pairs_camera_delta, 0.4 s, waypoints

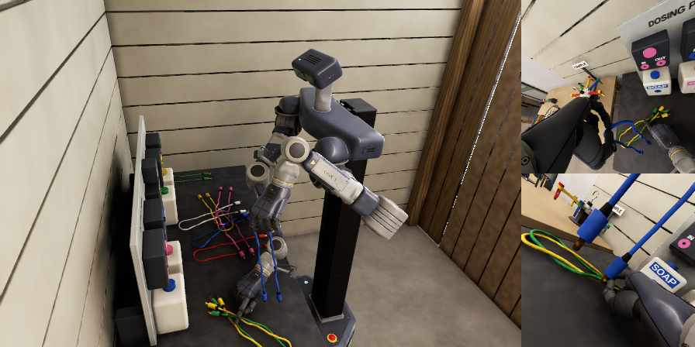R -50 463 1219, -26 94 21, -58 2 -81, 0, tips 33 78 94, 29 108 122, 6 41 64, -10 38 59, -22 37 54. L 14 154 1004, 5 81 58, 64 -47 61, 0, tips 19 -38 107, 22 -55 108, 6 -45 63, -10 -43 56, -22 -42 51. Base. Camera 1014, 2 -86 -51

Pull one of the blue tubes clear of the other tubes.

R: position x=+0 y=-1 z=-1 thumb thumb_x=+0 thumb_y=+0 thumb_z=+1 index index_x=+0 index_y=+1 index_z=-1 middle middle_x=+0 middle_y=+0 middle_z=+0 ring ring_x=+0 ring_y=+0 ring_z=+0 little little_x=+0 little_y=+0 little_z=+0 | L: position x=+0 y=-18 z=-12 rotation rx=-1.3 ry=-0.6 rz=+0.9 thumb thumb_x=+0 thumb_y=-9 thumb_z=-5 index index_x=+0 index_y=+9 index_z=-5 middle middle_x=+0 middle_y=+0 middle_z=+0 ring ring_x=+0 ring_y=+0 ring_z=+0 little little_x=+0 little_y=+0 little_z=+0 | base forward=+0 left=+0 turn_left=+0.0
